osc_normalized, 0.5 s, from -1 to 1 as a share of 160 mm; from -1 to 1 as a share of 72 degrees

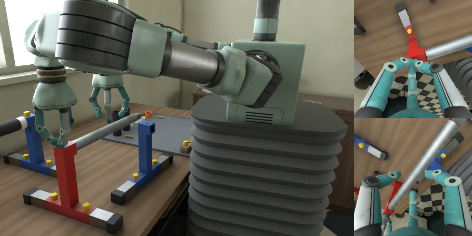R 461 128 1023, -1 2 -100, -100 8 1, 58, tips 0 -37 147, 32 19 147, -32 19 147. L 482 333 1016, 1 0 -100, 4 -100 1, 0, tips 0 5 145, 6 -3 145, -3 -4 145. Base. Camera 50 830 1280, 25 -91 -32, -96 -27 2

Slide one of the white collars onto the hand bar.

[0.251, -0.688, 0.005, 0.001, -0.009, 0.152, 0.18, 0.000, 0.000, 0.000, 0.000, 0.000, 0.000, 0.000, 0.000, 0.000, 0.001, -0.002, 0.000, 0.000, 0.000, 0.000, 0.31, 0.000, 0.000, 0.000, 0.000, 0.000, 0.000, 0.000, 0.000, 0.000, 0.000, 0.000, 0.000]
